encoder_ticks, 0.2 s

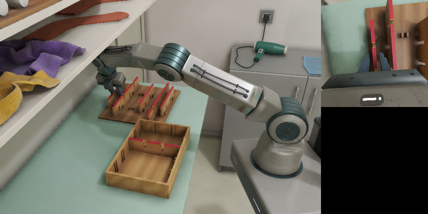R joints 20 62 -38 54 11 63 71, 576 -480 900, -16 -37 -91, -91 41 0, 26. Torso joints 477. Base. Camera 523 726 1561, -10 -84 -53, -99 12 -1
2273,2759,1611,2663,2179,2770,2859,26,477,0,0,2048

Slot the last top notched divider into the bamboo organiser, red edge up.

2276,2763,1610,2655,2180,2776,2864,0,477,0,0,2048
